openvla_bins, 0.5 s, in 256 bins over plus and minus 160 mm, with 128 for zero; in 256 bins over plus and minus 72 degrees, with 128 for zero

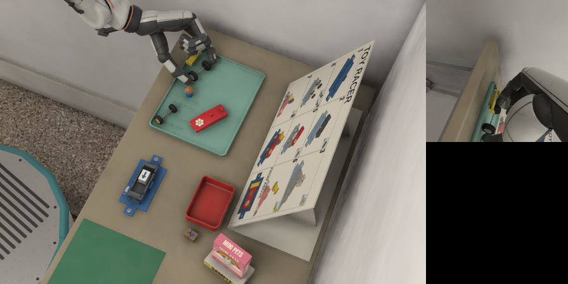R -36 -187 1588, 56 80 23, 71 -60 37, 42, tips 22 23 176, 21 110 178, 9 62 105, -14 57 93, -30 56 84. Camera 1328, 5 -48 -88

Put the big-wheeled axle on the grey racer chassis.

128 129 129 128 128 128 52 128 137 128 128 119 128 128 128 128 128 128 128 128 128 128
